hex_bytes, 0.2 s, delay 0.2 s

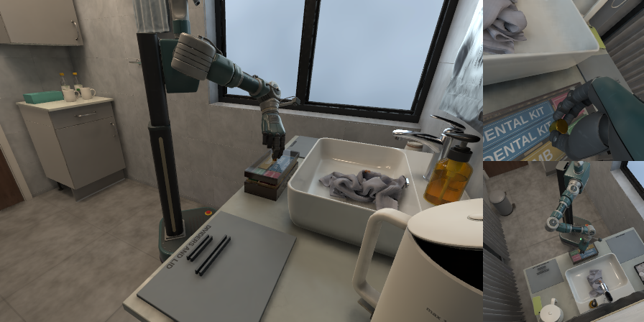R 122 317 756, -3 100 -4, 13 -3 -99, 13, tips 17 32 124, 24 60 125, 6 62 126, -10 38 58, -22 42 51. Base. Camera 426, 0 42 91, 100 0 0

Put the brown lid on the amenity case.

8027FB83F800800800FFF800800800800800800800800800800800800800800800800800800
